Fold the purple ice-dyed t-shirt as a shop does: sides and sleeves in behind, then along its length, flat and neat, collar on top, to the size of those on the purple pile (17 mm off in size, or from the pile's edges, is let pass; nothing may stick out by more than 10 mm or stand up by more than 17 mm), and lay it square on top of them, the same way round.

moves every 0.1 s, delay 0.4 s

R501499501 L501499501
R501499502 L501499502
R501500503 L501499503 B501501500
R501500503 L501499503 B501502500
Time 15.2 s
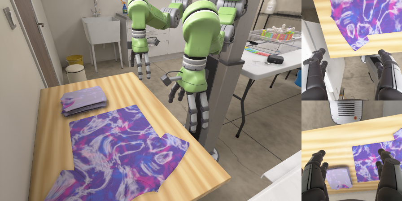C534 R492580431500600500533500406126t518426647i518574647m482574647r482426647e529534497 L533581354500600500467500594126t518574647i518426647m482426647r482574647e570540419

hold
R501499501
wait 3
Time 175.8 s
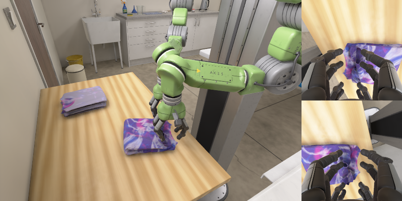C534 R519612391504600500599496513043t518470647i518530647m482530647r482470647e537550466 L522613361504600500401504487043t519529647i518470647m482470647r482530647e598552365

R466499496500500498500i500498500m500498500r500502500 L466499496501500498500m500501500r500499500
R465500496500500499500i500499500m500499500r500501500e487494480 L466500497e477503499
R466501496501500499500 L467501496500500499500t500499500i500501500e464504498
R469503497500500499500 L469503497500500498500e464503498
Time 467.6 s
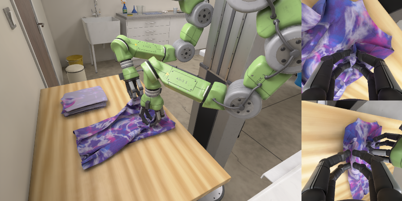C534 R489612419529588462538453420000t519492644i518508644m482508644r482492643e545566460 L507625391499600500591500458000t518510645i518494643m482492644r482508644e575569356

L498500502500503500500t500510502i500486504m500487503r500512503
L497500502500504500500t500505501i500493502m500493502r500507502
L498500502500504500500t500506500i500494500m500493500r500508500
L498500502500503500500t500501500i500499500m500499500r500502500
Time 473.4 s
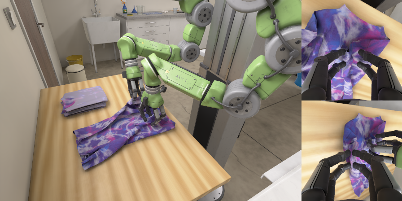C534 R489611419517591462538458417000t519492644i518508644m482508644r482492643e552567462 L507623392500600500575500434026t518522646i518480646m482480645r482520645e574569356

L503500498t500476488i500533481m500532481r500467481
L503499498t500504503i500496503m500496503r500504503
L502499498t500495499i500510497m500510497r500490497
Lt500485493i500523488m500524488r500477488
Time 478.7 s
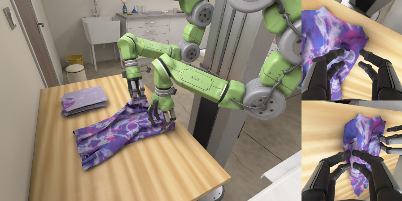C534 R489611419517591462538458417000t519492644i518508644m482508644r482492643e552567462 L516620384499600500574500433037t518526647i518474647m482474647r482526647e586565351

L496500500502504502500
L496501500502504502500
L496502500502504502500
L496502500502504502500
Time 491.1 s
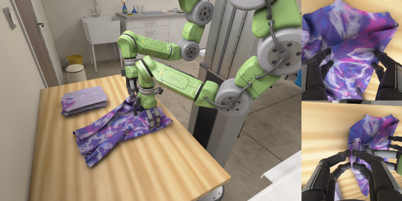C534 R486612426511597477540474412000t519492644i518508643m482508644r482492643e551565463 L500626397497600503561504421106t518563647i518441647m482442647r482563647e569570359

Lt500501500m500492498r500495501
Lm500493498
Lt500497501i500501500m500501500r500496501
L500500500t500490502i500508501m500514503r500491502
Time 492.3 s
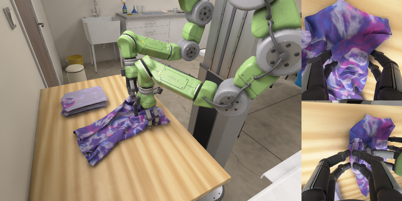C534 R486612426511597477540474412000t519492644i518508643m482508644r482492643e551565463 L499626397497600503562504421077t518550649i518457649m482457649r482546649e568570359

Lt500496499r500498499
Lt500497500
hold
Lt500498500i500502499m500502499
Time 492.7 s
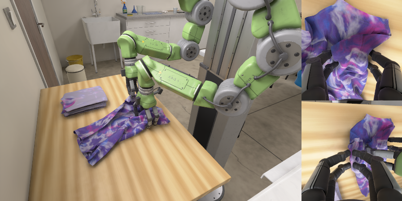C534 R486612426511597477540474412000t519492644i518508643m482508644r482492643e551565463 L499626397497600503561504421076t518547647i518456647m482457647r482545647e568570359

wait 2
Lt500499500i500501500m500501500r500499500
Lt500499500
Lt500501501i500498501m500499501r500501500
L501498499t500511502i500488502m500489502r500511501
L501497499t500504500i500495500m500495500r500504500
L501496498t500508499i500491499m500490499r500508499
L501495498t500503499i500496499m500495499r500503499
L501494497t500509499i500490499m500490499r500509499
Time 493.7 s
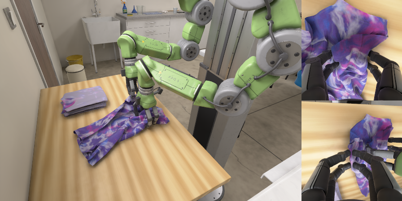C534 R486612426511597477540474412000t519492644i518508643m482508644r482492643e551565463 L499626397497600503561504421070t518543647i518457647m482458647r482543647e568570359

L502493497t500503500i500496500m500496500r500504500
L502492497t500507500i500493500m500493500r500508500
L501490498t500511500i500490500m500490500r500511500
L501488498t500516500i500485500m500485500r500515500
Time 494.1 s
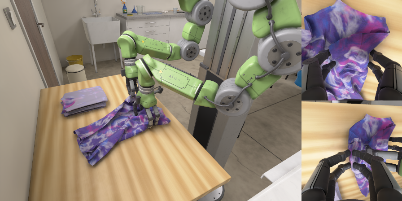C534 R486612426511597477540474412000t519492644i518508643m482508644r482492643e551565463 L500624397497600503561504421088t518552647i518448647m482448647r482552647e569570359

L502488498t500514500i500485500m500485500r500514500
L502488497t500507500r500509500
L502487496t500497500i500502500m500502500r500498500
L502487496t500498500i500503500m500503500r500498500
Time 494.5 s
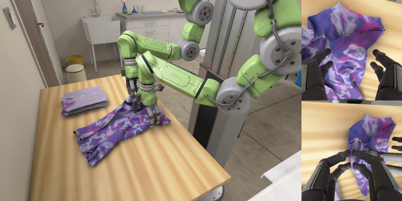C534 R486612426511597477540474412000t519492644i518508643m482508644r482492643e551565463 L500620395497600503561504421109t518563647i518438647m482438647r482562647e570569359

L503488495t500496500i500504500m500505500r500495500
L503490494t500496500i500502501m500502501r500497501
L504491493t500488502i500514504m500514504r500485504
L503492493t500498500i500504500m500504500r500496500
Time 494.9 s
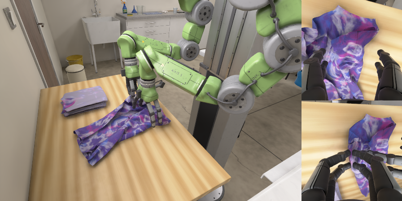C534 R486612426511597477540474412000t519492644i518508643m482508644r482492643e551565463 L501615394497600503561504421126t518570647i518429647m482429647r482571647e570567358

L504495494t500499500m500501499
L503497495t500501498i500497497m500497497r500503497
L502498497t500499499i500500498m500501498r500500498
Lt500499500i500503500m500503500r500497500
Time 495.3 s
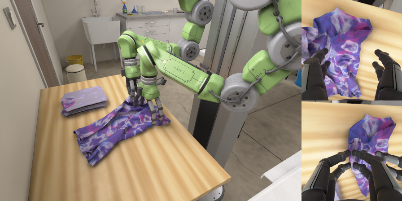C534 R486612426511597477540474412000t519492644i518508643m482508644r482492643e551565463 L502611392497600503561504421111t518563648i518436649m482437649r482563649e572565358

Lt500490501i500516502m500516502r500483502
Rm500468480 Lt500499500i500501500m500501500r500499500
Lm500498499r500503499
R500499500 L499499499
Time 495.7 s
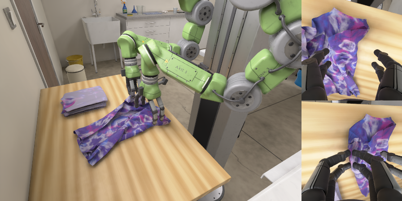C534 R486612426511597477540474412000t519492644i518508643m482508644r482492643e551565463 L503610390497600503561504421111t518563647i518437647m482437647r482563646e573564358

R498499499 L498499498 B498500500
R495500498 L496500497m500498500 B495499500
R493500496 L494500497 B492499500
R492499496 L492500496 B489498500
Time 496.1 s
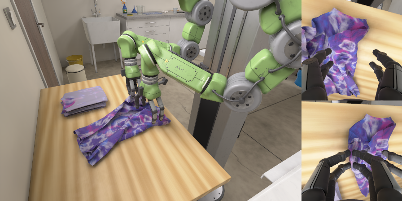C534 R486612426511597477540474412000t519492644i518508643m482508644r482492643e551565463 L503610390497600503561504421105t518561647i518440647m482441647r482559647e573564358

R491499496 L490499495 B487498500
R489500495 L489499495 B486498500
R488500494 L488499494 B485498500
R486499492 L487500493 B485498500
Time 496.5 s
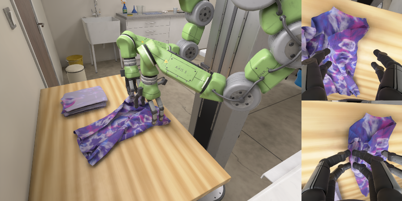C534 R485612425511597477540474412000t519492644i518508643m482508644r482492643e550566463 L503610390498600503561504421108t518562647i518438647m482438647r482562646e574564359

R486499492 L486500493 B485498500
R487499493 L487500494 B485498500
R488500494 L488500493 B485498500
R490500495 L490499494e490503503 B487498500
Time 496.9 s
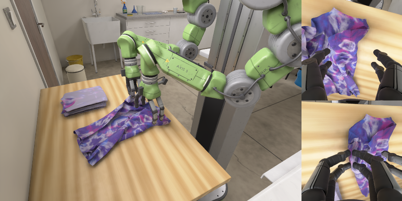C534 R486612426511597477540474412000t519492644i518508643m482508644r482492643e550567465 L503610390498600503561504421108t518562647i518438647m482438647r482562646e575565364

R492500496 L491499495e491504503 B489499500
R493499496 L493500497 B492499500
R494499497 L495500497 B494499500
L497500498
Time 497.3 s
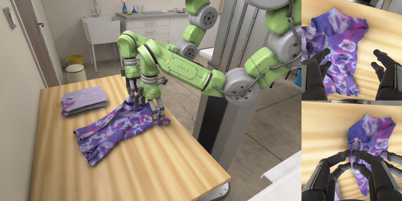C534 R486612426511597477540474412000t519492644i518508643m482508644r482492643e549568466 L503610390498600503561504421108t518562647i518438647m482438647r482562646e577565368

hold
R500500500
hold
hold
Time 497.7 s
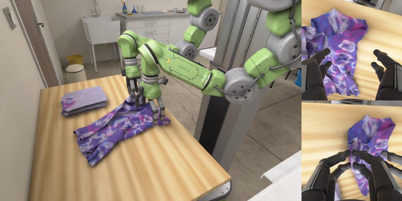C534 R486612426511597477540474412000t519492644i518508643m482508644r482492643e549569466 L504610390497600503562504421108t518562647i518438647m482438647r482562646e577566371

hold
L501499501t500497500i500502500m500503500r500497500
L500499503t500495500i500506501m500507501r500492501
L499500504t500485501i500521502m500521502r500478502
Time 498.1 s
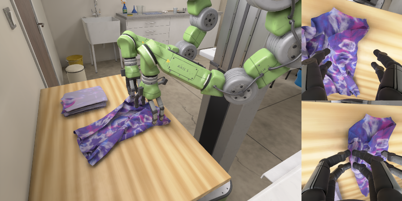C534 R486612426511597477540474412000t519492644i518508643m482508644r482492643e549569466 L503610390497600503561504421108t518562647i518438647m482438647r482562646e577566371

L498500504t500497500i500503500m500503500r500496500
L499500504t500500499i500502499m500502499r500499500
L499499504t500503499i500499498m500499498r500503499
L499499504501500501500t500499500i500502499m500502499r500499499
L499499505t500495500i500504499m500504499r500496499
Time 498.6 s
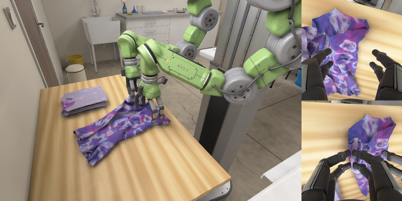C534 R486612426511597477540474412000t519492644i518508643m482508644r482492643e549569466 L503610391497600503561504421095t518556647i518445648m482445648r482554647e577566371

L499500505t500493500i500503500m500503500r500496500
L499500505t500491500i500511500m500511500r500490500
L498499505t500499500i500503500m500503500r500497500
L498499505t500498500i500505500m500506500r500495500
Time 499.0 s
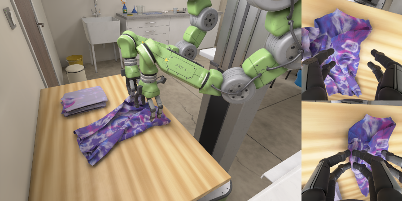C534 R486612426511597477540474412000t519492644i518508643m482508644r482492643e549569466 L502610392497600503561504421090t518555646i518449647m482449646r482551647e576566371

L499500506t500499500i500502500r500498500
L500500506501500500500t500494500i500505500m500505500r500495500
L499500505t500498500i500505500m500505500r500495500
L499500505t500491499i500516498m500516498r500484498
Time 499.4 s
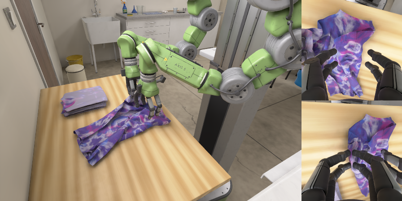C534 R486612426511597477540474412000t519492644i518508643m482508644r482492643e549569466 L501610395497600504562505421074t518547647i518456646m482456646r482544647e575566372

L499501505500500501500t500498500i500502500m500502500r500498500
L499501505t500493500i500504500m500504500r500496500
L499501505t500495500i500500501m500499501
L500502505501500500500t500492500i500504500m500504500r500496500
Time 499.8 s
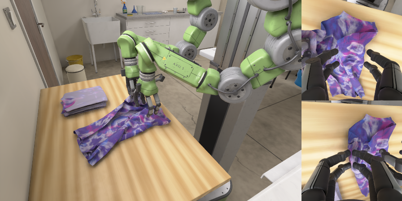C534 R486612426511597477540474412000t519492644i518508643m482509644r482492643e549569466 L500610397497600505561506421068t518544647i518460646m482460646r482540647e574566372

L500503505t500495500i500504500r500496500
L500503505t500495500i500505500m500504500r500495500
Rm500468479 L499504504501500501500t500495500i500505500m500504500r500495500
L499505504t500495500
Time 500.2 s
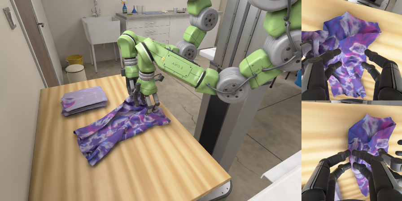C534 R486612426511597477540474412000t519492644i518508643m482509644r482492643e549569466 L499610399496600504561506421056t518537646i518466646m482466646r482534646e573566373

L500505503t500496499i500506499m500506499r500494499
L500505503t500488497i500517495m500518496r500482495
L501506503t500498500i500503500m500503500r500497500
L501507503t500502501i500496501m500496501r500504501
